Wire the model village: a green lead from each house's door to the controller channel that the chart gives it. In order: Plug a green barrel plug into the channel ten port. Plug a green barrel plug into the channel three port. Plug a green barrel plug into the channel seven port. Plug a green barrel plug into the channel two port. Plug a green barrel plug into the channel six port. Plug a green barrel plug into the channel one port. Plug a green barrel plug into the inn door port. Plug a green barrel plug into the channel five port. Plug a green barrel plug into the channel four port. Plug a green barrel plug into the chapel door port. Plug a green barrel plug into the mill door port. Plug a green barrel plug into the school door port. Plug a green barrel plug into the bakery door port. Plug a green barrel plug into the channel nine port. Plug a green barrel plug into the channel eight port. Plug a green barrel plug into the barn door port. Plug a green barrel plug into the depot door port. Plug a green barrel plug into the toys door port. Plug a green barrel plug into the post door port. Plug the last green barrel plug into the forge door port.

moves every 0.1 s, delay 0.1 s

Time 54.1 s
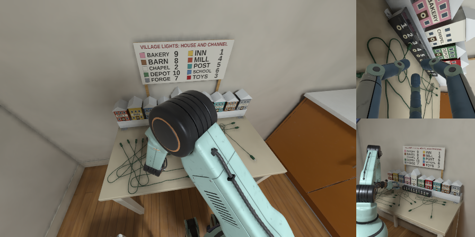C545 R483645354524538589581441503023t500480646i517509646m483510647e500541284

R443508476496522506500
R450512481493523508500
R459515485491522509500
R468518490491518509500
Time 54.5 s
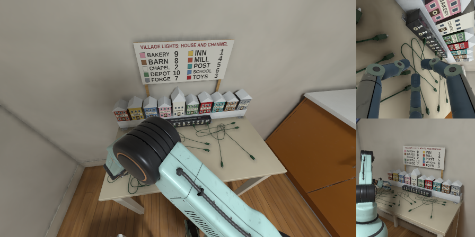C545 R461650345548549573584449480023t500480646i517509646m483510647e485554279

R478521495493513507500
R488520500496507504500
R496516502
R500509501499500500500
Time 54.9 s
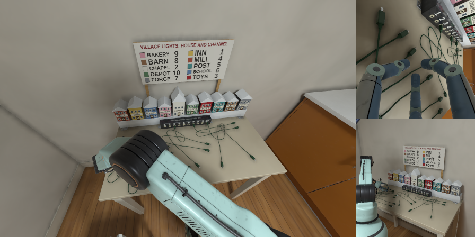C545 R455659343553557563584453472023t500480646i517509646m483510647e481563280

hold
hold
hold
R508502512
R515504522501501500500
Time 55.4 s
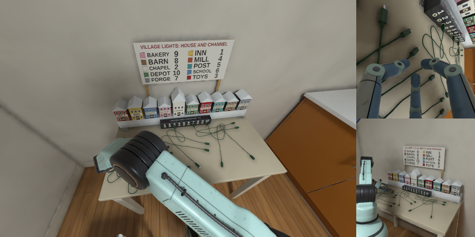C545 R456659344553557562584452473023t500480646i517509646m483510647e481564281

R516507524
R514510520500501500500
R511513515
R507514510
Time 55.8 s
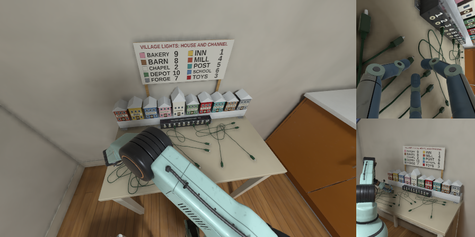C545 R462663353555557562583452471023t500480646i517509646m483510647e484567287

R504512506
R502509503
R500505501
hold
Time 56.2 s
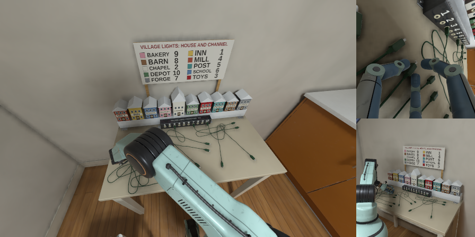C545 R464668356554557562583452471022t500481646i517509646m483510647e483570288

Rt500498501
hold
Rt500502501i496498500m505498500
R501502499t500503501
R501502498t500503501i496498500m505497500
Rt500501499i497498498m504497498
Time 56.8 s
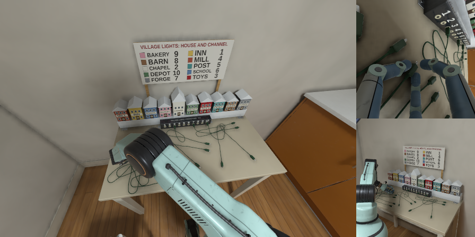C545 R464668356554557562583452471015t500485646i514508647m486508647e483570288

Rt500508496i488493493m512492493
Rt500514492i481489488m519488487
Rt500511495i488494493m512492492
Rt500505498i501501501m504493497
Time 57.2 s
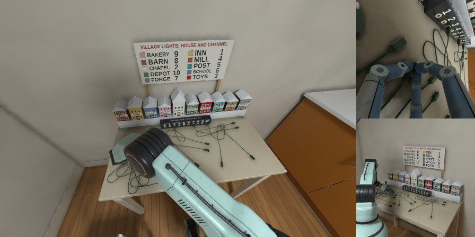C545 R464668355554557562583452471003t500487645i503502641m491508645e483570288

R499499500t500506497i501501501m506492496
R499494499t500508496i499499500m507490494
R499488498
R498482498t500507497m507489495
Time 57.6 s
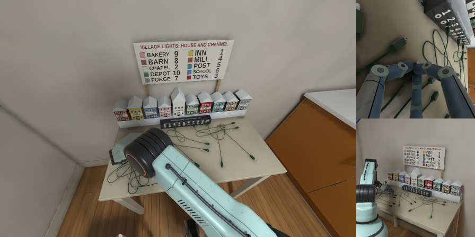C545 R464666355554557562583452471004t500487645i504502641m491508645e484568287

R498480498m506490495
R499488499
R500496499t500507497i500501500m505490496
R500500500i501501500m504490496
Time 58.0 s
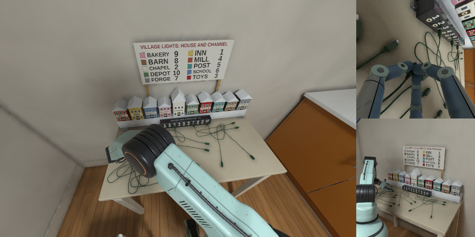C545 R463660355554557562583452471004t500487645i504502641m490507645e485564286

Rt500506497i501501501
Rt500504498i504502502m501494498
R501499500t500505497i501501501m503493497
R501493500501500501500t500508496i497498498m507491495
